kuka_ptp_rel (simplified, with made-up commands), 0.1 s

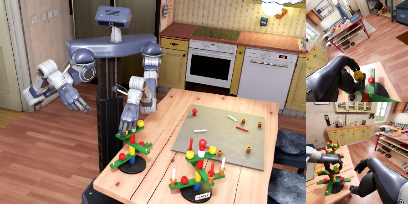R joints 74 78 -44 96 98 -90 32, 460 -303 362, 0 58 -82, 100 0 0, 46, tips 15 16 125, 23 77 126, 6 78 126, -10 40 66, -21 39 59. L joints -28 60 -9 75 12 -96 8, 529 -140 234, -4 -8 -100, -82 58 -1, 34, tips 15 -23 124, 24 -71 125, 6 -71 126, -10 -41 64, -22 -40 56. Torso joints 692. Base. Camera 1725 -595 1063, -79 40 -46, 43 90 4

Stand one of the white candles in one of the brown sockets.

R: GRIP(46.2)
L: PTP_REL {A1 0.02, A2 1.21, A3 0.14, A4 -0.44, A5 0.16, A6 -0.78, A7 -0.03}
L: GRIP(33.2)
L: SET_little({little_x 1.0, little_y 0.6, little_z 2.0})
